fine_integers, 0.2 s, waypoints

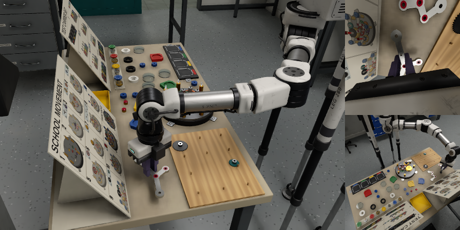R 810 285 44, 0 0 -100, -89 -46 0, 13. Base. Camera 920 882 702, -21 -77 -61, -97 24 4
81029,28503,4373,26822,-16325,26,1346,0,0,0

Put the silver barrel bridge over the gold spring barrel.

80279,26972,4973,26829,-16328,23,2,-1,15,2
